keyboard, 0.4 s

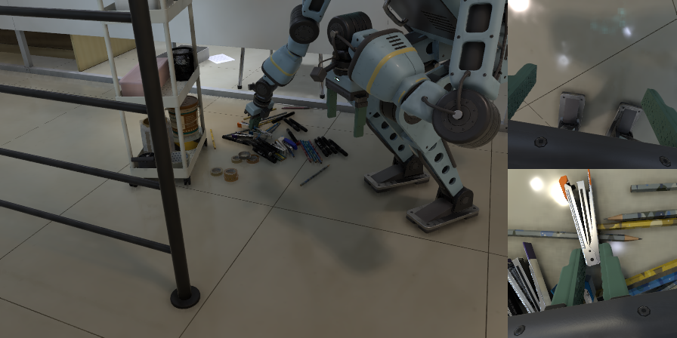R -36 782 1735, -27 91 31, 73 -2 68, 17. L 190 449 996, 0 100 0, -35 0 93, 110. Camera 812, -2 49 87, 100 4 0

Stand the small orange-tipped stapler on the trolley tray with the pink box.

R> d1 r27 s3 q1 x2
